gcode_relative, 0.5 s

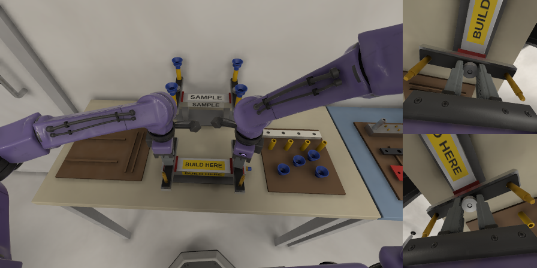R 414 -138 945, 0 0 -100, 94 -34 0, 27. L 435 82 945, 0 0 -100, -100 4 0, 27. Base. Camera 125 -4 1462, 61 -3 -79, -5 -100 0

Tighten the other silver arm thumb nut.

T1 G91 G1 X-0.3 Y0.0 Z0.0 A0.1 B0.2 C-0.3 S41.5
T2 G91 G1 X0.0 Y0.0 Z0.0 A-0.1 B0.0 C0.2 S41.7
